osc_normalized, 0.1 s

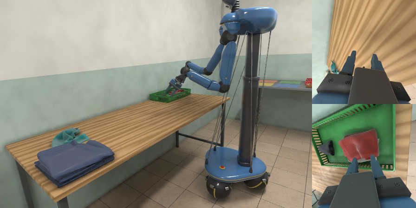R 553 -505 165, 33 25 -91, -34 -87 -36, 37. L 531 270 185, 61 0 -79, -79 0 -61, 45. Base. Camera 166 1757 505, 30 -92 -26, -95 -29 -5

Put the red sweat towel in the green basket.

[0.013, 0.037, 0.039, -0.043, 0.018, -0.012, 0.14, 0.000, 0.000, 0.000, 0.000, 0.000, 0.000, 0.05, 0.000, 0.000, 0.000]
